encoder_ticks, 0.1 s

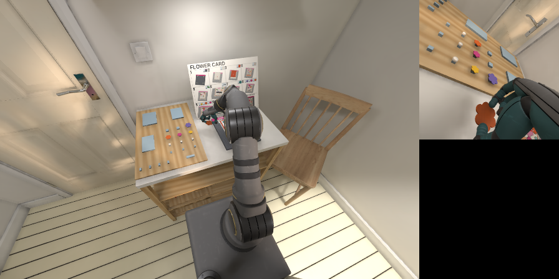R joints 5 35 -16 81 51 67 -100, 553 -34 45, 0 0 -100, 50 87 0, 18, tips 13 16 90, 14 57 91, 6 37 57. Torso joints 431. Base. Head -18 50. Camera 13 135 579, 61 -20 -77, -31 -95 0
2108,2442,1868,2966,2623,2806,913,18,13,16,90,14,57,91,6,37,57,431,0,0,2048,1844,2617

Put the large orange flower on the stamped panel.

2198,2457,1853,2945,2615,2876,842,16,13,17,90,14,54,90,6,37,56,431,0,0,2048,1845,2617
